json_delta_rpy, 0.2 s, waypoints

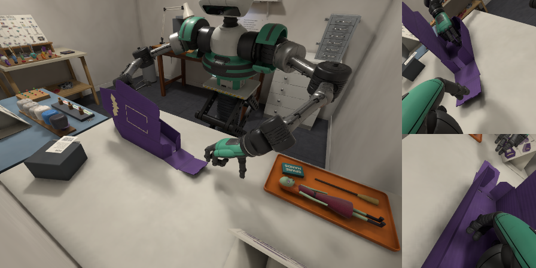R 517 -124 796, 0 0 -100, 17 98 0, 75, tips 15 1 124, 24 94 125, 6 88 124, -10 40 65, -21 39 59. L 543 295 856, -1 -6 -100, -2 100 -6, 96, tips 16 12 123, 23 -105 124, 6 -105 125, -10 -40 66, -21 -39 59. Base. Camera 917 463 1272, -66 -47 -59, -59 80 3

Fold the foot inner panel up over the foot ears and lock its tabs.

{"right": {"position": {"x": -2.1, "y": -2.4, "z": -17.1}, "rotation": {"roll": -1.7, "pitch": 1.1, "yaw": 0.2}, "grip": 0.81, "thumb": {"thumb_x": 0.1, "thumb_y": -0.9, "thumb_z": 0.0}, "index": {"index_x": 0.5, "index_y": -0.5, "index_z": 0.3}, "middle": {"middle_x": -0.3, "middle_y": 5.4, "middle_z": 1.4}, "little": {"little_x": 0.5, "little_y": -0.2, "little_z": -0.8}}, "left": {"position": {"x": 2.1, "y": -0.1, "z": -1.7}, "rotation": {"roll": 0.0, "pitch": 0.2, "yaw": 0.0}, "thumb": {"thumb_x": -0.1, "thumb_y": 0.2, "thumb_z": -0.1}, "index": {"index_x": 0.1, "index_y": -0.6, "index_z": -0.2}, "middle": {"middle_x": -0.3, "middle_y": -1.0, "middle_z": -0.1}, "ring": {"ring_x": 0.0, "ring_y": 0.0, "ring_z": -0.2}, "little": {"little_x": 0.2, "little_y": 0.0, "little_z": 0.0}}, "base": {"forward": 0.0, "left": -0.2, "turn_left": 0.0}}
